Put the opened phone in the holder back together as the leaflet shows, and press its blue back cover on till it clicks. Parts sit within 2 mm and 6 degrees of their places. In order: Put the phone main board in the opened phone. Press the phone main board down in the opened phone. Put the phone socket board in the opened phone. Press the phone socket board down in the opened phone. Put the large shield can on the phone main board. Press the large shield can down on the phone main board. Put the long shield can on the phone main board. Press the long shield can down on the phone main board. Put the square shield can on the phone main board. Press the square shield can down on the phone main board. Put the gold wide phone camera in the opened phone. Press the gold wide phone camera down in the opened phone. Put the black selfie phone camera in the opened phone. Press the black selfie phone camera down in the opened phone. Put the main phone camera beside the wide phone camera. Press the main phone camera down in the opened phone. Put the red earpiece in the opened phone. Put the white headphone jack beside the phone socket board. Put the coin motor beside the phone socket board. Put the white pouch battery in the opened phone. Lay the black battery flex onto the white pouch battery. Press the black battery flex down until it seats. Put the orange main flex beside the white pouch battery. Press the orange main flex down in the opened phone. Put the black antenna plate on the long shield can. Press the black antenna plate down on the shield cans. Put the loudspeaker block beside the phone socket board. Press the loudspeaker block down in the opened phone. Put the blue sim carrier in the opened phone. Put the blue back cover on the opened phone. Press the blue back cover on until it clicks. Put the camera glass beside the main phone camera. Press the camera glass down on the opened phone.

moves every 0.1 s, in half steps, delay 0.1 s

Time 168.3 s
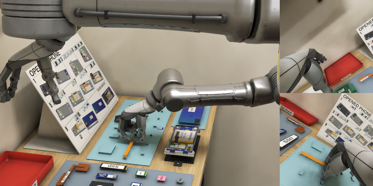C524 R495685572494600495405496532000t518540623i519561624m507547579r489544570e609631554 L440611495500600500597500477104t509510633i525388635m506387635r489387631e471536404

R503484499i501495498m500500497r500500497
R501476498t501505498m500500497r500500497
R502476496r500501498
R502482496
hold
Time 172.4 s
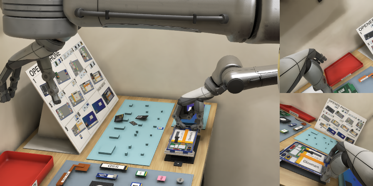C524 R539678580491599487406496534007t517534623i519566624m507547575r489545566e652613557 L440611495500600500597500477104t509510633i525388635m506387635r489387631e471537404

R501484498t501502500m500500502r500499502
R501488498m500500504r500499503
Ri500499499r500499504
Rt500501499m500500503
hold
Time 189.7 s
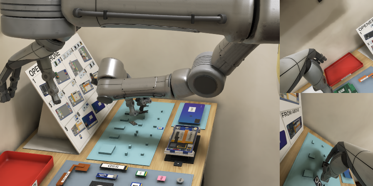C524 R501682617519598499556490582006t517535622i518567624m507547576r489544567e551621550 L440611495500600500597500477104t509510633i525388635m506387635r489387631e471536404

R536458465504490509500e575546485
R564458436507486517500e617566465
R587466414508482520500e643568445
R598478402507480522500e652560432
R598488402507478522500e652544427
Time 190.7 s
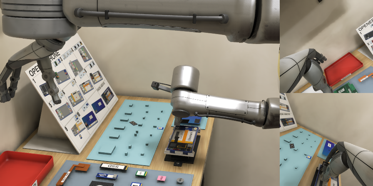C524 R535675582485598512532494594006t517535622i518567624m507547576r489544567e618639527 L440611495500600500597500477104t509510633i525388635m506387635r489387631e471536404

R509512491
hold
hold
hold
hold
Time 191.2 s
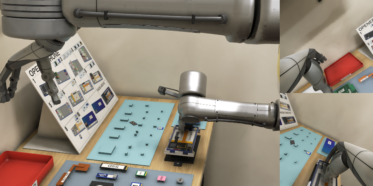C524 R536677581484598511532494595006t517535622i518567624m507547576r489544567e620639526 L440611495500600500597500477104t509510633i525388635m506387635r489387631e471537404

hold
R503502499502494505500
R504504497502490510500
R504504497503492508500
hold
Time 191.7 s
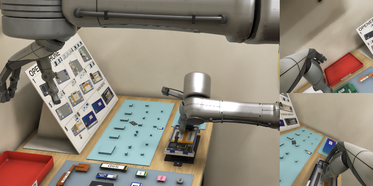C524 R536678581479597511528495596006t517535622i518567624m507547576r489544567e624638526 L440611495500600500597500477104t509510633i525388635m506387635r489387631e471537404

R501500498
Rm500500499
Rt500501500i500499500
Rt500499500i500501500m500500501
Rm500500501
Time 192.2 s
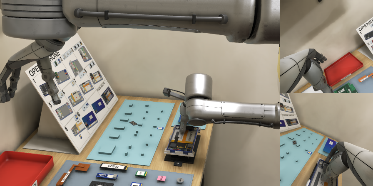C524 R536678581479597512527494596006t517535622i518567624m507547576r489544567e624638526 L440611495500600500597500477104t509510633i525388635m506387635r489387631e471537404

Rt500498500i500502500
Rt500497500i500502500m500500501r500500501
Rm500500502r500499502
Rt500499500m500500503r500499503
hold
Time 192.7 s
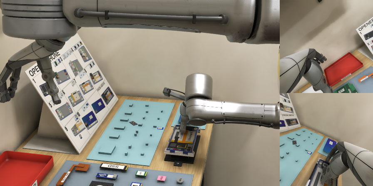C524 R536678581479597512527494596010t517532622i518569624m507547578r489544570e624638526 L440611495500600500597500477104t509510633i525388635m506387635r489387631e471537404

R501494498
R501488498r500500501
R501484498
R501484498
R501488498
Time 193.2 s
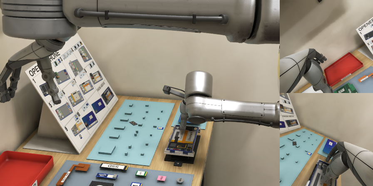C524 R536675581479597512527494596010t517532622i518569624m507547580r489543571e624638526 L440611495500600500597500477104t509510633i525388635m506387635r489387631e471537404

hold
hold
hold
R504500505501494494500
R506502510504486484500
R509502514508478475500
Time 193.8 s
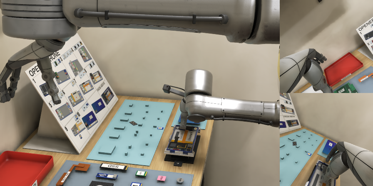C524 R537675582484598512522492597010t517532622i518569624m507547580r489543571e624637528 L440611495500600500597500477104t509510633i525388635m506387635r489387631e471537404

R508502515510474471500e501488550
R505502512508476475500
R505502507507482481500
R505504503505490489500
R503508499
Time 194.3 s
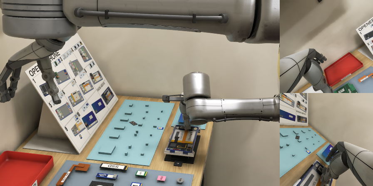C524 R539677585501598518502482598010t517532622i518569624m507547580r489543571e625635537 L440611495500600500597500477104t509510633i525388635m506387635r489387631e471536404

R501514498
R501520498
R501526498
R500530500
R501528503t499497504
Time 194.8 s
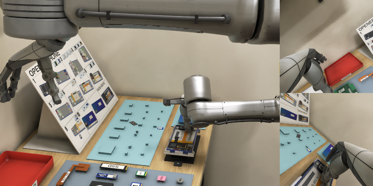C524 R539679584500598518502483598007t517535618i518569624m507547580r489543571e625635536 L441611494500600500597500477104t509510633i525388635m506387635r489387631e471537404

Rt499496504
Rt499495505
R500522504t499494505
R500512504t499494506
R500498504t498493506
R501486503t498492507e498498508
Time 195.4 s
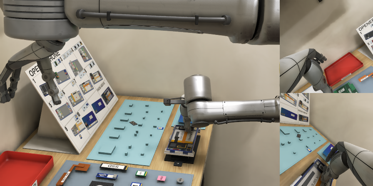C524 R539677585500599517502483599010t517532623i518569624m507547580r489543571e625635536 L440611495500600500597500477104t509510633i525388635m506387635r489387631e471537404

R500476500
R502468496
R504464497t500501499
R504476497t501504497
R501490498t501504496
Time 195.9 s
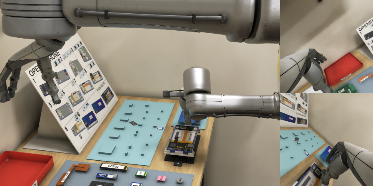C524 R539671585500598518502482598012t516530624i518569624m507547580r489543571e625635538 L440611495500600500597500477104t509510633i525388635m506387635r489387631e471536404

hold
Rt500501499
R497498501t500503500i500498500
R475494514496506503500t500503499i500497499
R448496532492514507500t501513496i502487494m500500498r500500498
